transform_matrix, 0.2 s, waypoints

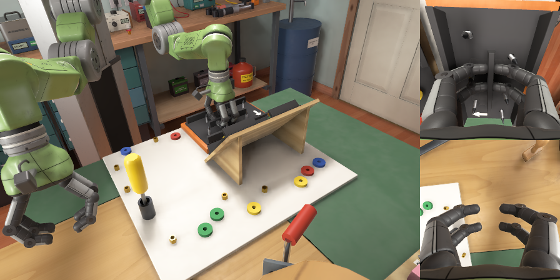R 294 -595 149, 24 -24 -94, -71 -70 0, 30, tips 18 -23 131, 18 23 130, -18 23 130, -18 -23 130. L 397 -55 36, 0 0 -100, -76 65 0, 6, tips 18 12 130, 18 -10 130, -18 -10 130, -18 12 130. Base. Camera 636 -791 529, -29 76 -59, 95 31 -7
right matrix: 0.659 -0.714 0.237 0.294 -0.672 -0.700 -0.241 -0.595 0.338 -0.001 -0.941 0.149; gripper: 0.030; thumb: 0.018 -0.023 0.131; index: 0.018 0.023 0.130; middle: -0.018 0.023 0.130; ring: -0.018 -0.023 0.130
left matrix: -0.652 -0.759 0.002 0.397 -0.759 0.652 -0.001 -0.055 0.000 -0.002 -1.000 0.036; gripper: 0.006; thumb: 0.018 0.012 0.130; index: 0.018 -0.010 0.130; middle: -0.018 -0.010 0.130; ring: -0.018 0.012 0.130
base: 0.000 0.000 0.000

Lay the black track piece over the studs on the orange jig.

right gripper: 0.031
left matrix: -0.652 -0.758 0.002 0.396 -0.758 0.652 0.000 -0.055 -0.001 -0.002 -1.000 0.036; gripper: 0.000; thumb: 0.018 0.009 0.128; index: 0.018 -0.004 0.127; middle: -0.018 -0.003 0.126; ring: -0.018 0.005 0.127
